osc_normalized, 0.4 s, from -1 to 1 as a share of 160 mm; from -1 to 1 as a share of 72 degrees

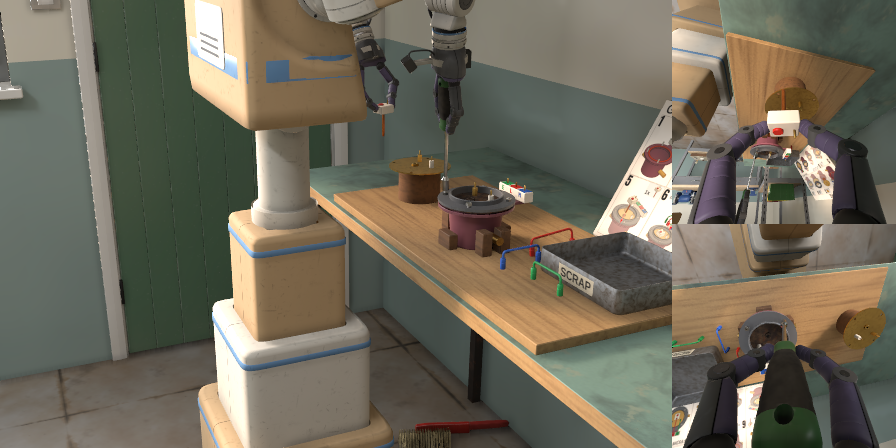R 287 -104 256, 10 17 -98, 14 97 18, 20, tips 0 -18 146, 0 19 146. L 332 270 219, 13 -47 -88, 97 26 0, 31, tips 0 24 146, 0 -23 146. Base. Camera -451 -1400 591, 35 87 -34, 93 -37 -1

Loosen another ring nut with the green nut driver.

[0.004, 0.001, -0.037, 0.002, 0.003, -0.004, 0.92, 0.000, 0.000, 0.000, 0.000, 0.000, 0.000, 0.000, 0.000, 0.000, 0.000, 0.000, 0.000, 0.75, 0.000, 0.000, 0.000, 0.000, 0.000, 0.000, 0.000, 0.000, 0.000]
